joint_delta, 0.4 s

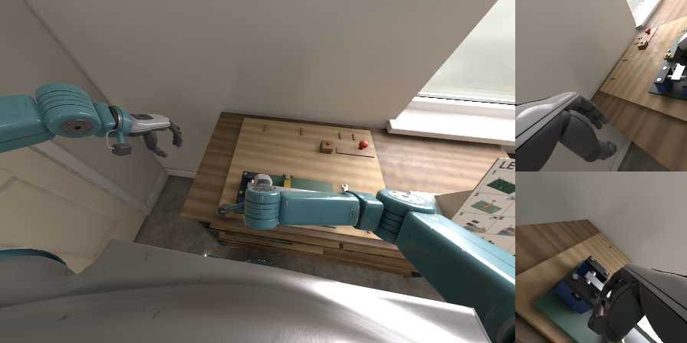R joints 55 8 -91 113 12 -104 93, 353 41 77, 0 0 -100, 100 2 0, 6, tips 18 32 106, 18 62 108, 6 43 74. L joints 100 88 -105 131 63 -48 33, 411 320 199, 0 0 -100, -94 34 0, 33, tips 15 -23 124, 23 -70 126, 7 -71 126. Torso joints 327. Base. Camera 130 11 588, 53 9 -84, 17 -99 0

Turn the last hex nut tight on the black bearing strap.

R513459502444514515498499t500500500i500499500m500500500 L500500500497503502497499t500500500i500500500m500500500
